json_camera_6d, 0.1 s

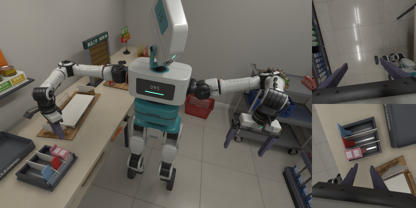R -519 162 882, -7 80 60, -78 -42 47, 47. L 368 189 697, -7 79 60, -97 -21 16, 128. Base. Camera 851, 7 -79 -60
{"right": {"position": [-0.519, 0.162, 0.882], "rotation": [-0.627, 0.433, -0.648, -0.776, -0.424, 0.467], "gripper": 0.047}, "left": {"position": [0.368, 0.189, 0.697], "rotation": [-0.251, 0.571, -0.782, -0.965, -0.207, 0.159], "gripper": 0.128}, "base": [0.000, 0.000, 0.000]}

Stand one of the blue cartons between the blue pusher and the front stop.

{"right": {"position": [-0.525, 0.146, 0.903], "rotation": [-0.746, 0.356, -0.563, -0.662, -0.490, 0.567], "gripper": 0.047}, "left": {"position": [0.368, 0.189, 0.697], "rotation": [-0.251, 0.571, -0.782, -0.965, -0.206, 0.159], "gripper": 0.128}, "base": [0.000, 0.000, 0.000]}
